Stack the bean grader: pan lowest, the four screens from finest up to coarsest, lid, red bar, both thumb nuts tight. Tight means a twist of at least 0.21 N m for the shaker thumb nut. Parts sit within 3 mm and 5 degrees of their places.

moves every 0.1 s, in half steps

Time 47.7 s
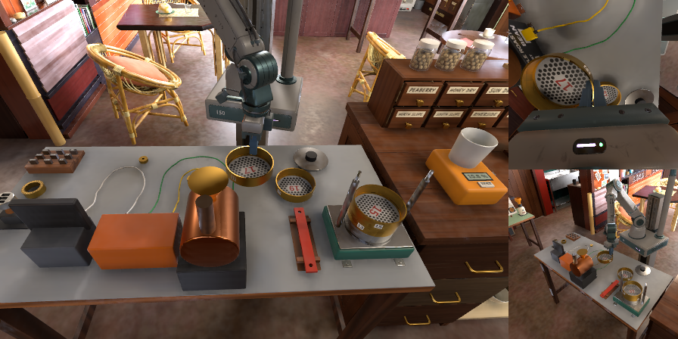C544 R507624397500600500516500599002e462516455

R608478499500490500500
R608478499500490500500
R610480502498492499500e547510463
R611484502498492499500e548514461
R609488504498492499500
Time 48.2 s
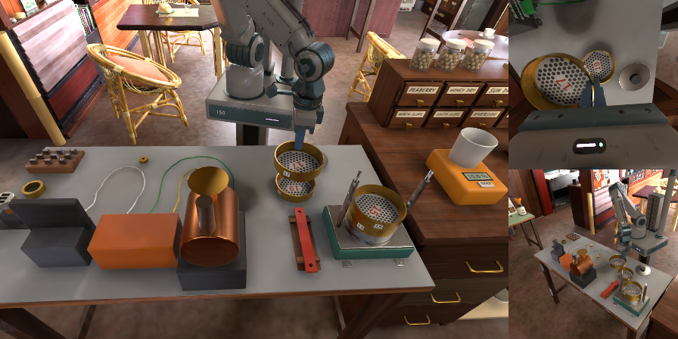C544 R537619397499600500508500600002e476518445

R610490506500490500500
R610494511499490497500
R610496511499492497500
R609498504498492499500
R607500492498492499500
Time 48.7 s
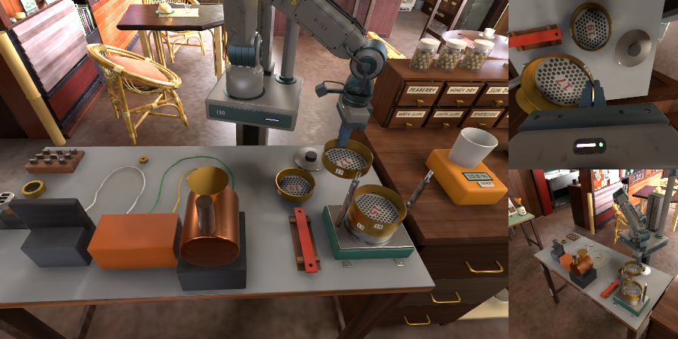C544 R567618399500600500499500600002e494524435

R583506467500494500500e559548457
R554508442500496500500
R525510417498498499500
R511510405
R503508413
